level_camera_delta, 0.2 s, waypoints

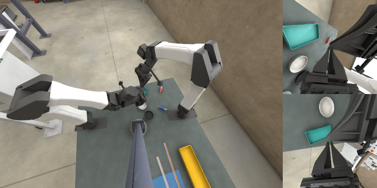R 5 521 344, -47 84 -26, -60 -53 -60, 6. L 7 527 328, 68 51 53, 49 -85 19, 4. Camera 627, 0 88 48, 100 0 0

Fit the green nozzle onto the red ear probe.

R500500500500500500497 L500500500500500500496
